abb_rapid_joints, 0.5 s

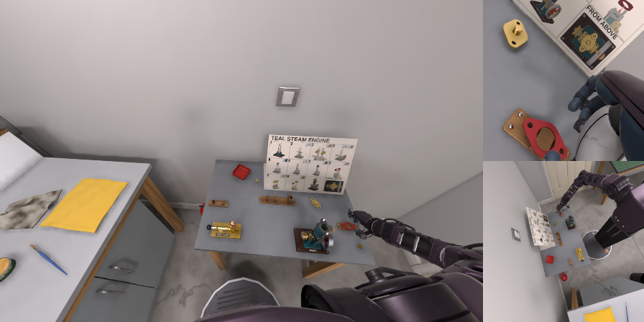R joints -6 70 -46 62 16 6 71, 306 -544 46, 0 0 -100, 98 -22 0, 30, tips 13 10 91, 13 69 91, 5 37 63, -8 34 56, -18 33 50. Torso joints 810. Base. Camera 127 -18 769, 65 -11 -75, -17 -99 0
MoveAbsJ [-5.7,70.2,-45.8,61.9,15.6,6.2,70.9], vmax, fine, tool0;
g_MoveTo 30.3;
Set_thumb [13.1,10.1,90.7];
Set_index [12.7,69.4,91.2];
Set_middle [5.0,36.6,62.6];
Set_ring [-8.5,34.1,55.6];
Set_little [-17.9,32.7,50.3];
Set_torso [810.1];
Set_base [0.0,0.0,0.0];

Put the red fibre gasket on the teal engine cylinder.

MoveAbsJ [-2.7,69.2,-49.0,59.2,15.9,6.2,72.7], vmax, fine, tool0;
g_MoveTo 30.1;
Set_thumb [13.1,10.0,90.7];
Set_index [13.4,68.9,90.8];
Set_middle [5.0,35.8,62.6];
Set_ring [-8.6,34.5,55.6];
Set_little [-17.2,32.6,50.3];
Set_base [-0.1,0.0,0.0];
